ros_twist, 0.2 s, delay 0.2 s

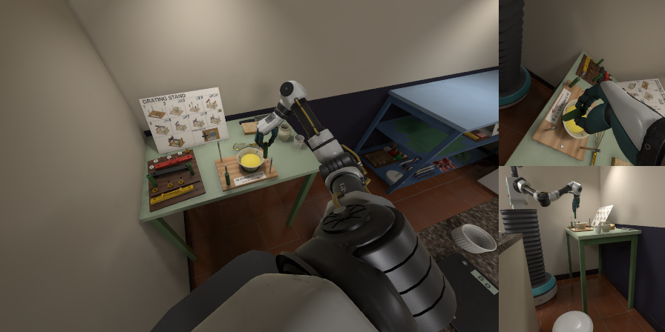R 449 -424 1068, 0 0 -100, 30 96 0, 11, tips 14 34 124, 24 61 125, 6 60 125, -10 43 56, -22 42 51. Base. Head -36 49. Camera 56 -51 1548, 53 -38 -75, -59 -81 0

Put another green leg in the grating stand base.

twist: {linear: {x: -0.020, y: -0.032, z: -0.001}, angular: {x: 0.00, y: 0.00, z: 0.00}}
gripper: {position: 0.000}
thumb: {thumb_x: 0.005, thumb_y: 0.003, thumb_z: 0.003}
index: {index_x: 0.000, index_y: 0.000, index_z: 0.000}
middle: {middle_x: 0.000, middle_y: 0.000, middle_z: 0.000}
ring: {ring_x: 0.000, ring_y: 0.000, ring_z: 0.000}
little: {little_x: 0.000, little_y: 0.000, little_z: 0.000}
cmd_vel: {linear: {x: 0.000, y: 0.000}, angular: {z: 0.00}}
head: {pan: 0.00, tilt: 0.00}
